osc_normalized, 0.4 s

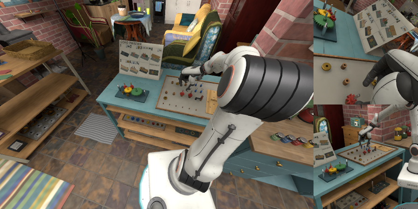R 590 -119 114, 4 3 -100, 84 54 5, 23, tips 21 35 177, 22 97 178, 9 62 105, -14 57 94, -31 56 85. Base. Head -6 51. Camera 17 148 645, 62 -6 -78, -10 -100 0

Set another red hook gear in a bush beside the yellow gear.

[0.001, -0.003, -0.017, 0.000, 0.000, 0.000, 0.65, 0.000, 0.000, 0.000, 0.000, 0.000, 0.000, 0.000, 0.000, 0.000, 0.000, 0.000, 0.000, 0.000, 0.000, 0.000, 0.000, 0.000, 0.000, 0.000, 0.000]
